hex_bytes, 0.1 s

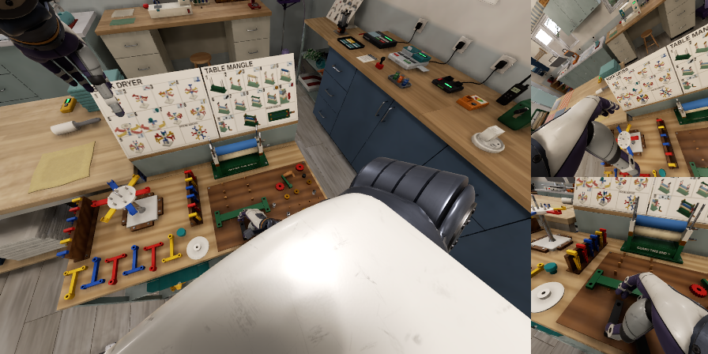R -91 725 222, -50 85 -16, -31 0 95, 55, tips 15 12 125, 24 82 126, 6 82 125, -10 40 66, -22 39 60. L -317 214 334, 0 100 0, 63 0 -78, 96, tips 15 12 123, 21 -106 124, 4 -106 125, -13 -107 122, -28 -104 102. Base. Head -39 57. Camera 783, 0 84 54, 100 0 0

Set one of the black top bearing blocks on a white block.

8017FA8038008008006D5800800800800800800800800800800800800800800800800800800800800800000800800800800800800800800800800800800800800800800800800800800
